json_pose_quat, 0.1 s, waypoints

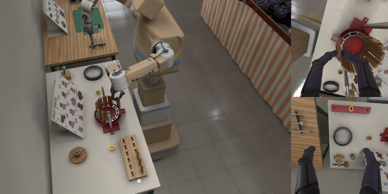R 380 -351 313, 0 0 -100, 0 100 0, 126, tips 0 -74 146, 0 74 147. L 303 162 188, 0 0 -100, 90 43 0, 4, tips 0 11 146, 0 -10 146. Base. Camera 456 1266 1537, -20 -61 -77, -96 29 1
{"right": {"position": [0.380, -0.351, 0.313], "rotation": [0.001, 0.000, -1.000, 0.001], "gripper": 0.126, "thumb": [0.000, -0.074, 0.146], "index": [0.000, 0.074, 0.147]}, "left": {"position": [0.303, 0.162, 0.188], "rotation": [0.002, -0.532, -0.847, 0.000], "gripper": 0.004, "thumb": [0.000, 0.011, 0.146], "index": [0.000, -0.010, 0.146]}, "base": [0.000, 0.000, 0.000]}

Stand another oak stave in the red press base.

{"right": {"position": [0.380, -0.350, 0.314], "rotation": [0.000, 0.000, -1.000, 0.001]}, "left": {"position": [0.325, 0.124, 0.182], "rotation": [0.000, -0.505, -0.863, -0.002], "gripper": 0.000, "thumb": [0.000, -0.002, 0.140], "index": [0.000, 0.008, 0.137]}, "base": [0.001, 0.000, 0.000]}
